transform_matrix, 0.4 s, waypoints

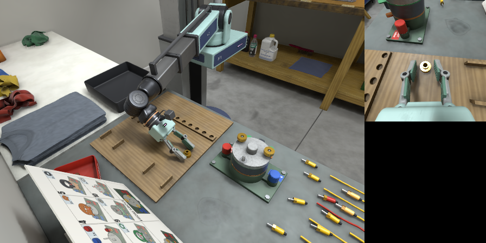R 435 -658 28, 80 14 -58, 17 -98 0, 41. Camera 762 -977 581, -53 51 -68, 73 68 -6
matrix: 0.568 0.173 0.805 0.435 0.101 -0.985 0.141 -0.658 0.817 0.001 -0.576 0.028; gripper: 0.041

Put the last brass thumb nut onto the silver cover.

matrix: 0.568 0.173 0.805 0.435 0.101 -0.985 0.141 -0.658 0.817 0.001 -0.577 0.028; gripper: 0.023
